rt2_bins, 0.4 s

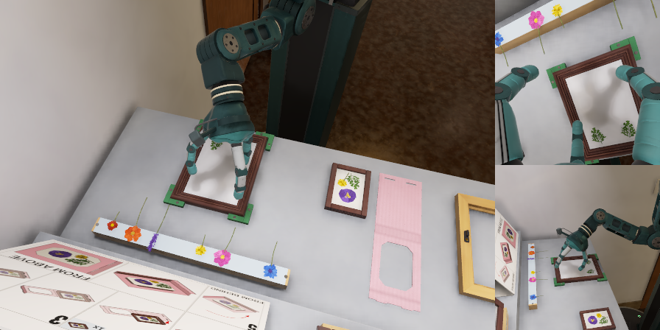R 424 86 84, 36 15 -92, -46 -83 -31, 120, tips 0 -68 153, 58 34 153, -59 34 153. Base. Camera 718 349 714, -45 -31 -84, -58 81 0

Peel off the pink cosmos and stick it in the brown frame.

0 162 165 132 152 114 92 98 128 134 128 118 122 128 137 123 128 128 128 128
